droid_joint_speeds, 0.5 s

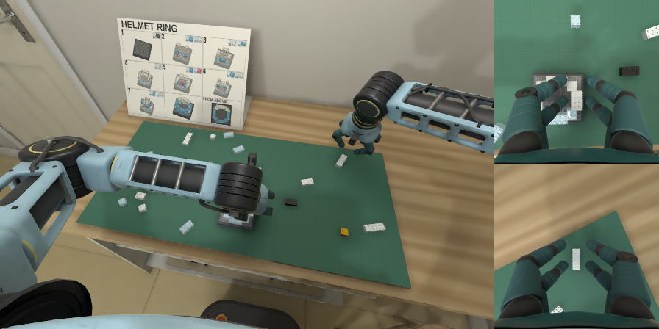R joints 94 37 -106 87 71 -72 172, 596 -205 883, 34 -16 -93, -44 -90 -1, 27, tips 19 -22 131, 19 21 131, -19 22 131, -19 -22 131. L joints 63 33 -87 128 -137 93 1, 383 47 848, 38 -4 -93, -2 -100 4, 27, tips 19 22 131, 19 -21 131, -19 -22 131, -19 22 131. Torso joints 663. Base. Head 10 53. Camera 127 12 1354, 58 10 -80, 17 -98 0

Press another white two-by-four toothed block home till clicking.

[0.00, 0.00, 0.00, 0.00, 0.00, 0.00, 0.00, 0.76, 0.000, 0.000, 0.000, 0.000, 0.000, 0.000, 0.000, 0.000, 0.000, 0.000, 0.000, 0.000, 0.05, -0.08, 0.05, -0.01, 0.08, 0.09, 0.02, 0.76, 0.000, 0.000, 0.000, 0.000, 0.000, 0.000, 0.000, 0.000, 0.000, 0.000, 0.000, 0.000, 0.000, 0.000, 0.000, 0.000, 0.00, 0.00]
